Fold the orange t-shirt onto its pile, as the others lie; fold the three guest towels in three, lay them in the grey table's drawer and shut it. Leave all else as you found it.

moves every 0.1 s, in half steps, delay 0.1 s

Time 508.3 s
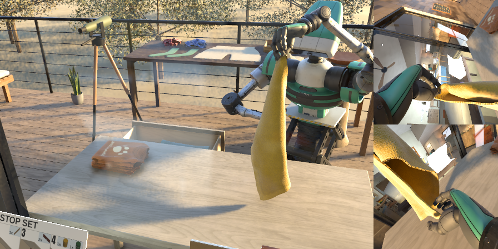C526 R588697567524535409403500474044t515517624i521576625m504576625r487577622l472579610e556688688 L579586552471570435595532493000t515460625i521445627m503445627r488453622l473451609e681610581

R503504482500502500500
R501502486
R502500490
hold
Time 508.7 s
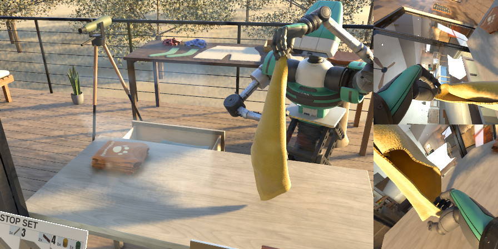C526 R589698563523535409403500475044t515517624i521576625m504576625r487577622l472579610e558689684 L579586552471570435595532493000t515460625i521445627m503445627r488453622l473451609e681610581

hold
R500500500
hold
hold
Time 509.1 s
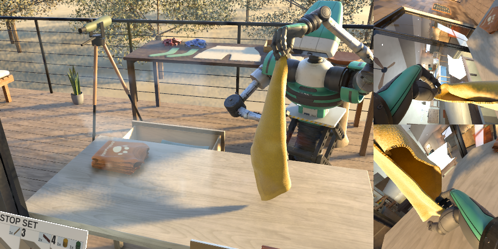C526 R589698562523535409403500475044t515517624i521576625m504576625r487577622l472579610e558689683 L579586552471570435595532493000t515460625i521445627m503445627r488453622l473451609e681610581

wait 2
Rt500503500i500498500m500498500r500497500l500498500
Rt500506500i500496500m500496500r500495500l500496500
Rr500495500
Rt500504500i500496500m500496500r500495500l500496500
Rt500504500i500496500m500496500r500495500l500496500
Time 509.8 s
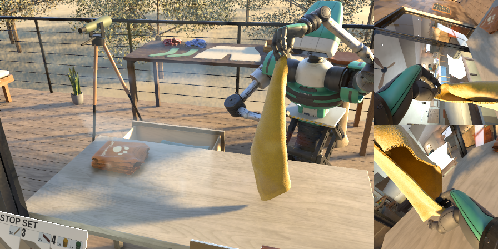C526 R589698562523535409403500475035t515522624i521573625m504572625r487572622l472575610e558689683 L579586552471570435595532493000t515460625i521445627m503445627r488453622l473451609e681610581

Rm500496500r500495500l500496500
Rt500503500i500496500m500496500r500494500l500495500
Rt500504500i500497500m500496500r500494500l500495500
Ri500496500m500496500r500494500l500494500
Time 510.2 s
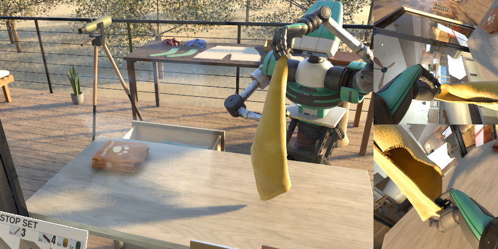C526 R589698562523535409403500475027t515526624i521568625m504567625r487565622l472569610e558689683 L579586552471570435595532493000t515460625i521445627m503445627r488453622l473451609e681610581

Rt500504500i500496500m500496500r500494500l501494500
Rt500504500m500496500r500494500l501494500
Rt500504500i500496500m500496500r500494500l500494500
Rt500504500i500496500m500496500r500494500l500494500
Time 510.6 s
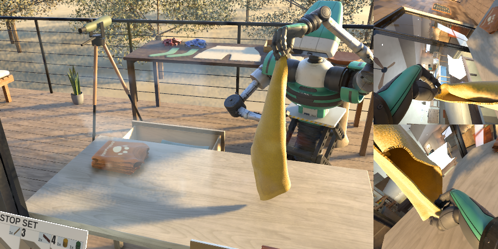C526 R589698562523535409403500475017t515531624i521564625m504562625r487558622l473562610e558689683 L579586552471570435595532493000t515460625i521445627m503445627r488453622l473451609e681610581

Rt500504500i500496500m500496500r500494500l500494500
Rt500504500i500496500m500496500r500494500l500494500
Rt500504500i500496500m500496500r500494500l500494500
Rt500504500i500496500m500496500l500494499
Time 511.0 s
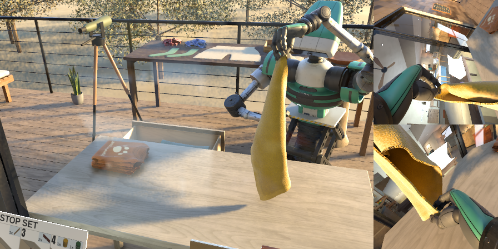C526 R589698562523535409403500475007t515535624i521559625m504557625r487550622l472554610e558689683 L579586552471570435595532493000t515460625i521445627m503445627r488453622l473451609e681610581

Rt500505500i500496500m500496500
Rt500505500i500496500m500496500
Rt500506500i500495500m500495500
Rt500508500i500493500m500495500
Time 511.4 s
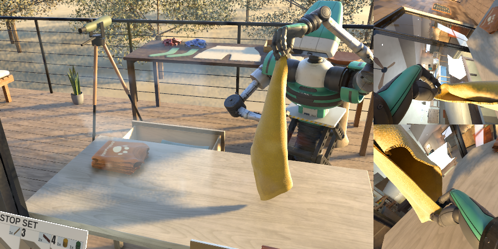C526 R589698562523535409403500475002t515538625i521556626m504554626r487547622l472549609e558689683 L579586552471570435595532493000t515460625i521445627m503445627r488453622l473451609e681610581

Rt500503499i500492499m500494500
Ri500491498m500494499
Rt501524492i499486495m500492496
Rt503541484i498481492m501489494
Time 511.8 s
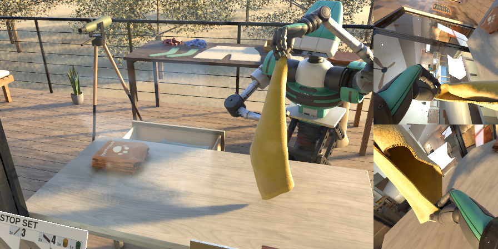C526 R589698562523535409403500475001t515534626i522552626m504550627r487547622l472549609e558689683 L579586552471570435595532493000t515460625i521445627m503445627r488453622l473451609e681610581

Rt506552474i496475488m502487492
Ri497473487
Rm502486492
hold
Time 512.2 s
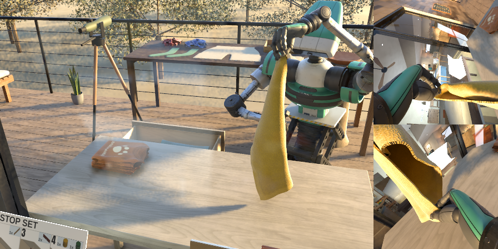C526 R589698562523535409403500475000t514539626i522554627m502550627r487547622l472549609e558689683 L579586552471570435595532493000t515460625i521445627m503445627r488453622l473451609e681610581

hold
hold
hold
hold
